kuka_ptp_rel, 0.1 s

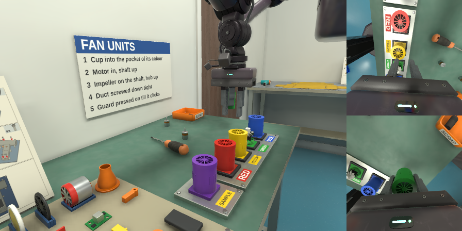R joints 104 37 -127 113 -59 0 -56, 413 -166 115, 0 0 -100, 62 -79 0, 51. L joints 96 27 -113 127 -70 -8 97, 311 80 137, 0 0 -100, 100 0 0, 30. Torso joints 796. Base. Camera 115 636 281, 57 -78 -25, -81 -58 -4

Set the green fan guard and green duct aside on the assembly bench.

R: PTP_REL {A1 -3.85, A2 -0.24, A3 0.80, A4 -2.62, A5 0.86, A6 -1.68, A7 -1.05}
R: GRIP(44.9)
L: PTP_REL {A1 -0.95, A2 -4.45, A3 0.89, A4 -1.79, A5 -0.39, A6 0.03, A7 2.87}
